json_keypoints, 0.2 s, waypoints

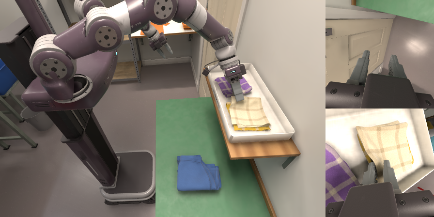R 638 -134 1161, 30 -52 -80, -18 -86 48, 17. L 376 353 1081, 51 2 -86, -86 0 -51, 41. Base. Camera 371 -630 1653, -4 68 -73, 100 -2 -7
{"right": {"points": [601.2, -72.6, 1256.8, 641.1, -118.4, 1151.6, 634.5, -150.4, 1169.7]}, "left": {"points": [315.0, 351.1, 1184.1, 349.5, 352.9, 1065.2, 402.0, 352.9, 1096.0]}, "base": [0.0, 0.0, 0.000]}

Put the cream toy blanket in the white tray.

{"right": {"points": [601.0, -60.7, 1265.6, 641.0, -106.5, 1160.4, 634.3, -138.6, 1178.5]}, "left": {"points": [313.9, 350.8, 1182.9, 349.5, 352.7, 1064.3, 401.7, 352.6, 1095.6]}, "base": [0.0, -0.3, 0.000]}
